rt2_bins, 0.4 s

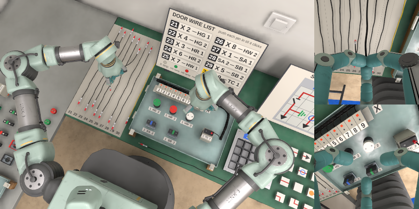R 511 -127 195, 0 0 -100, -86 -50 0, 44, tips 0 -30 132, 26 15 132, -26 15 133. L 491 240 174, 0 0 -100, 62 -79 0, 0, tips 0 6 133, 6 -4 134, -7 -4 134. Base. Camera 191 -98 1196, 24 11 -96, 41 -91 0

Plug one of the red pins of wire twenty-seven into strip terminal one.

0 128 128 128 128 128 128 176 128 128 128 128 128 128 128 128 128 130 124 190 88 129 127 255 128 128 128 128 128 128 128 128 128 128 128 128
